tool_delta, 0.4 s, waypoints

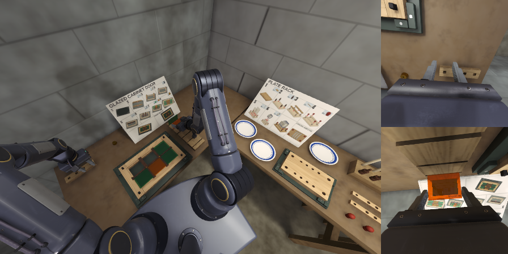R -85 705 550, -58 57 58, -71 0 -71, 84. L -562 694 230, 0 100 0, -71 0 -71, 39. Base. Camera 767, 0 81 58, 100 0 0

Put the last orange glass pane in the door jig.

R474515481500501500494 L500500500500500500500 B500500500
